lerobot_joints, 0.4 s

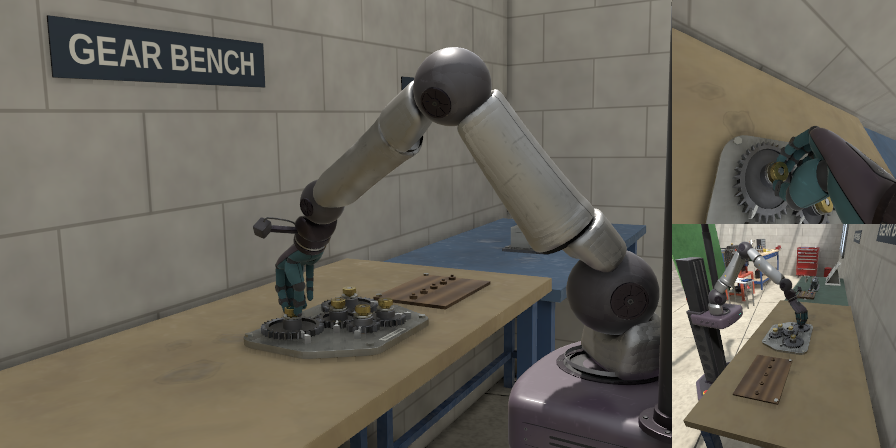R joints -39 38 -46 95 19 25 16, 631 12 912, 0 0 -100, 91 -42 0, 19, tips 13 30 124, 21 65 126, 4 62 125, -12 58 121, -28 60 109. Torso joints 597. Base. Camera -191 924 1241, 61 -78 -14, -79 -61 -3
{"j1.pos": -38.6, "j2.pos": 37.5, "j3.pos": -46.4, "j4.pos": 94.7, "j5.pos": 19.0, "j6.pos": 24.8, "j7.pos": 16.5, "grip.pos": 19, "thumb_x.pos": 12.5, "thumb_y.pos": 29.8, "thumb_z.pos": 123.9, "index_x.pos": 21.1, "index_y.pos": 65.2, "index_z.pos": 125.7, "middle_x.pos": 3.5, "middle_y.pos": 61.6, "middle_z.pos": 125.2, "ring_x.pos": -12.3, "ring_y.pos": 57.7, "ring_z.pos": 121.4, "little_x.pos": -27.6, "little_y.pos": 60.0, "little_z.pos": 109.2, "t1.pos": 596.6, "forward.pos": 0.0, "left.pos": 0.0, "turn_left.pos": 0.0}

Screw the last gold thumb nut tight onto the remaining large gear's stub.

{"j1.pos": -47.9, "j2.pos": 46.6, "j3.pos": -59.3, "j4.pos": 90.4, "j5.pos": 19.0, "j6.pos": 35.3, "j7.pos": 37.6, "grip.pos": 2, "thumb_x.pos": 20.2, "thumb_y.pos": 61.1, "thumb_z.pos": 110.2, "index_x.pos": 20.2, "index_y.pos": 46.4, "index_z.pos": 119.0, "middle_x.pos": 4.5, "middle_y.pos": 53.2, "middle_z.pos": 121.7, "ring_x.pos": -12.3, "ring_y.pos": 57.7, "ring_z.pos": 121.4, "little_x.pos": -27.6, "little_y.pos": 60.4, "little_z.pos": 109.2, "t1.pos": 596.7, "forward.pos": 0.0, "left.pos": 0.0, "turn_left.pos": 0.0}
